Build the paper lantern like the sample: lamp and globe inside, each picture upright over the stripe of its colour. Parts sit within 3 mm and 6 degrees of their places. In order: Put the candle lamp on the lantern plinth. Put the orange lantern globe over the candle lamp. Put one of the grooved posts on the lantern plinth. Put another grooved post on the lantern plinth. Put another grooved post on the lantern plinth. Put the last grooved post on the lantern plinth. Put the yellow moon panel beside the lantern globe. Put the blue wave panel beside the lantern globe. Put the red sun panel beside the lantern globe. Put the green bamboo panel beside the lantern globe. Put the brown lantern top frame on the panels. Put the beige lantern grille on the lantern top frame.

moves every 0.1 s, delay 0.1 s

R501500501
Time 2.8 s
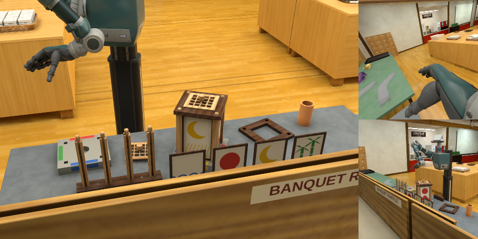C531 R380629552446562444421484559096t515488623i521606624m504606625r487607622l472604602e377545565

R501497501
R501492501e500492500
R501484501e500485499
R502477501e499479500
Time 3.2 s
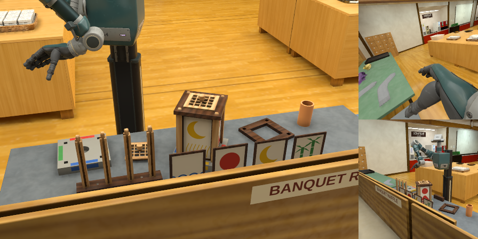C531 R380627552446562444421484559096t515488623i521606624m504606625r487607622l472604602e377543565

R502473501e498476503
R501475501e498477502
R501478501e499479500
R501480501e500480499
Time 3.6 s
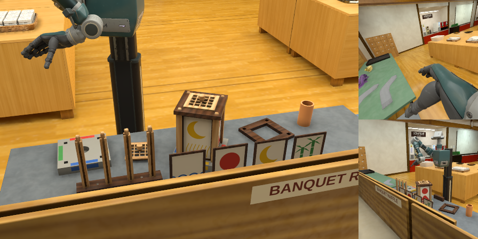C531 R380616552446562444421484559096t515488623i521606624m504606625r487607622l472604602e376533566

R501479501e500480499
R501478501e500479499
R501478501e500478500
R501480501e501481499
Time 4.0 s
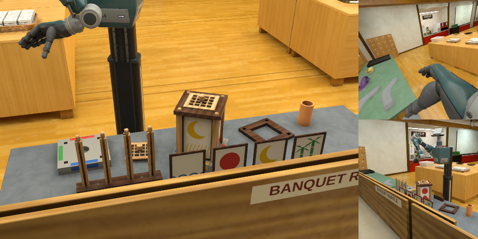C531 R380607552446562444421484559096t515488623i521606624m504606625r487607622l472604602e376524566

R502486501e502485496
R502494501
hold
hold
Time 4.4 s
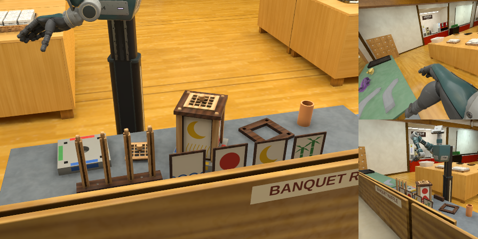C531 R380603552446562444421484559096t515488623i521606624m504606625r487607622l472604602e377518565

hold
hold
R501499501 B500501500
B499507503
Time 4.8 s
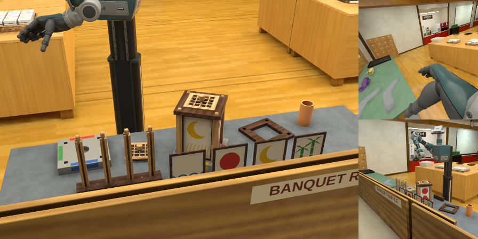C531 R380603552446562444421484559096t515488623i521606624m504606625r487607622l472604602e377518565

B498518509
B495532516
B494544522
B492552526
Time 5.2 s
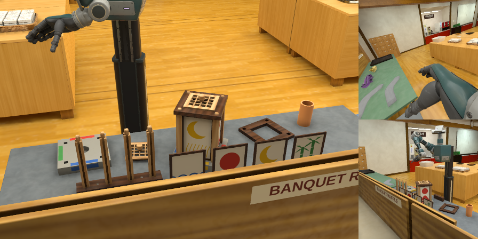C531 R391603550448563442419485556096t515488623i521606624m504606625r487607622l472604602e386518564

B492557529
B491558529
B492555527
B492549525
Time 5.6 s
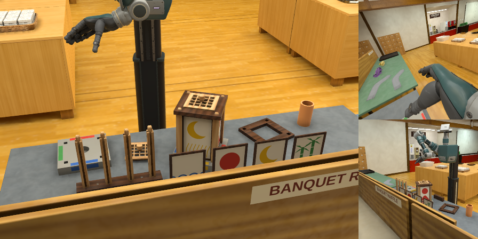C531 R426602548453562438414484549096t515488623i521606624m504606625r487607622l472604602e417518561

B494540521
B495530515
B498517508
B500507504
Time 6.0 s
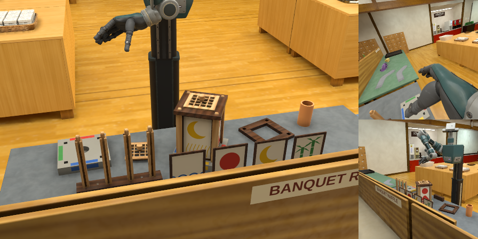C531 R448602549456562435412484544096t515488623i521606624m504606625r487607622l472604602e440518561

B501509505
B501521510
B501536517
B501547522
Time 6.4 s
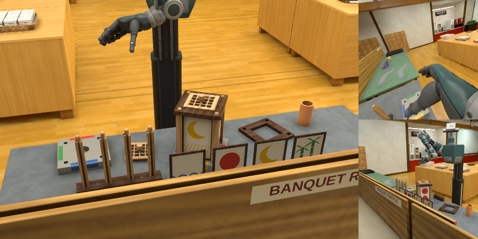C531 R453603548458563434411485542096t515488623i521606624m504606625r487607622l472604602e447518560

B501555526
B502558527
B502558528
B501554526
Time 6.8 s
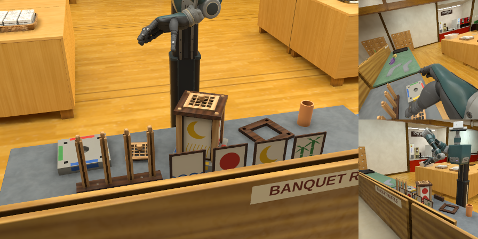C531 R487602547463562431408484535096t515488623i521606624m504606625r487607622l472604602e477518559

B501548523
B501539518
B501527513
B500514507
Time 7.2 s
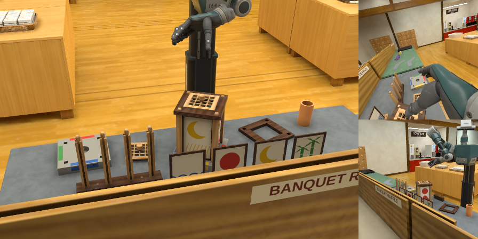C531 R514602549467562429406484529096t515488623i521606624m504606625r487607622l472604602e504518560

hold
hold
hold
hold
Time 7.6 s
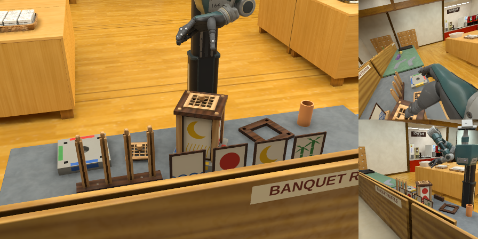C531 R515603549468562429405484529096t515488623i521606624m504606625r487607622l472604602e508518560

hold
hold
hold
hold
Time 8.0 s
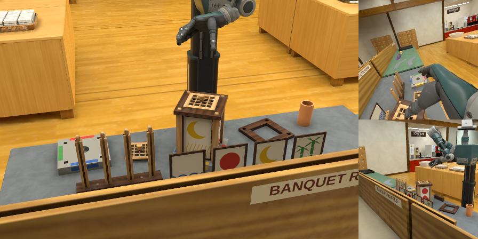C531 R516602549468562429405484529096t515488623i521606624m504606625r487607622l472604602e508518560

hold
hold
Ri501500500r500492501l500499501
Ri502500500m501500500r500462496l502480507
Rm502500500r502437471l505448499
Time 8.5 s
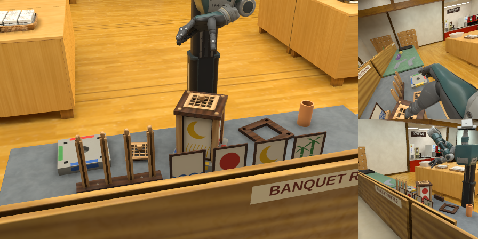C531 R515603549468562429405484529096t515488623i521606624m504606625r487605622l472604602e508518560

Ri502500500m502500500r502445450l507437472
Rr502472451l505457452
Rr501495471
Rl500500481
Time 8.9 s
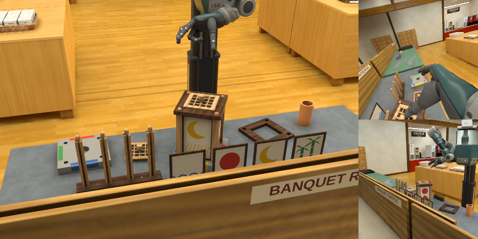C531 R515603549468562429405484529096t515488623i524605624m506606625r489540577l479539580e508518560

hold
R502500501r500500499l501500498
R505502501501502497500r500500499
R511505501502506492500e500499501
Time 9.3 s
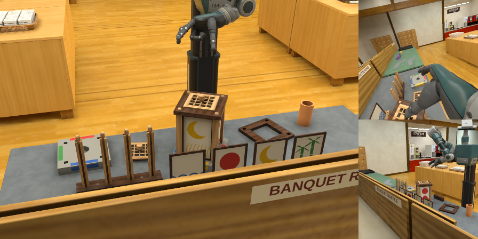C531 R516603549468563429405485529096t515488623i524605624m506606625r490540567l479539561e508518560

R519509500503511487500e501498502
R530511499504515482500e501498502
R542512498505518476500e500498502
R554509496505520470500e499497502
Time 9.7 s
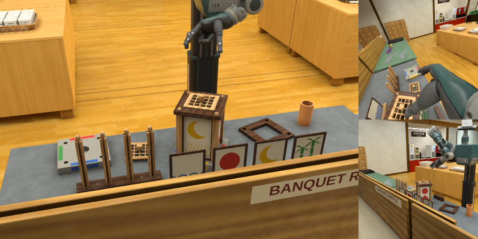C531 R523607548470571436409500542096t515488623i524605624m506606625r490540566l479539560e509517560

R566503494505521465500e499496503
R578493490505522461500e499495503
R586481485505522458500e498496503
R590469480504521456500e498496502
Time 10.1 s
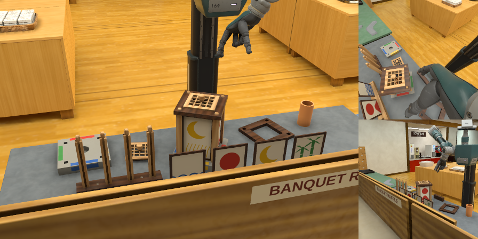C531 R552609546491585449437535569096t515488623i524605624m506606625r490540566l479539560e509516562

R587456476503520457500e498497502
R579446473502519459500e498497502
R568442473501517462500e498498502
R554443475501514468500e498499501
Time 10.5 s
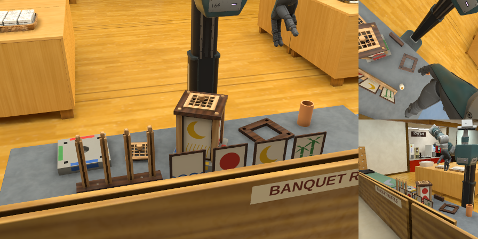C531 R590592535528582450490554584096t515488623i524605624m506606625r490540566l479539560e509514563

R539450480500510475500e498499501
R525464486500507482500e498499500
R512480493500504490500
R504493498
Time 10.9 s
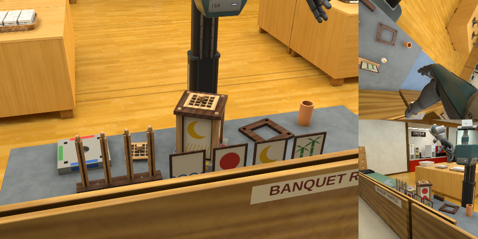C531 R608570526547568444525550583096t515488623i524605624m506606625r490540566l479539560e509513564

R501499501499500499500
R501500502
hold
hold
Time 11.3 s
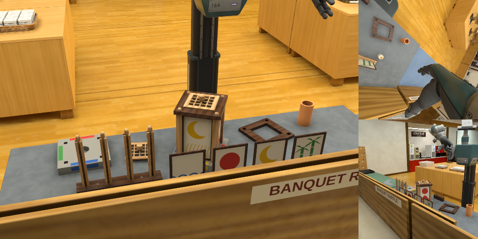C531 R609568525549566443528550582096t515488623i524605624m506606625r490540566l479539560e509513564

hold
R501500503
hold
R501500503
hold
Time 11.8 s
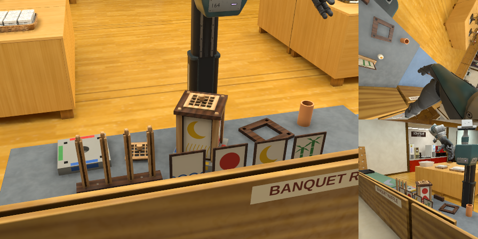C531 R609568525549566443528550582096t515488623i524605624m506606625r490540566l479539560e509512564

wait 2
R502500502
R505502503501500499500
R509506506503499497500
R514510508504498495500
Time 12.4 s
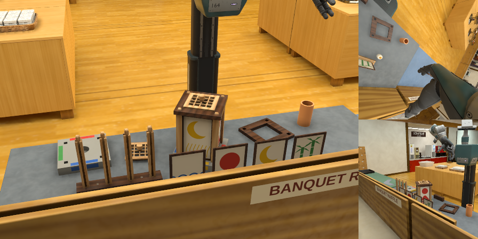C531 R611569526550567444528548583096t515488623i524605624m506606625r490540566l479539560e509513564

R519513511506498493500
R524516514508498491500
R528517516509498490500
R530519518510499488500
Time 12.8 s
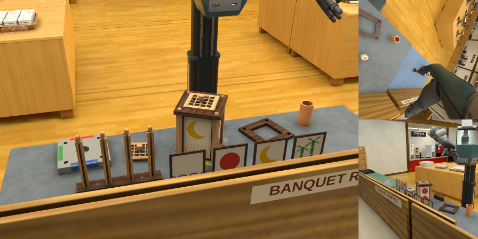C531 R620575531559566453531536588096t515488623i524605624m506606625r490540566l479539560e511519559

R532519520512500486500
R534519522514501485500
R535518522516502484500e512543484
R534518521517504484500e511546486
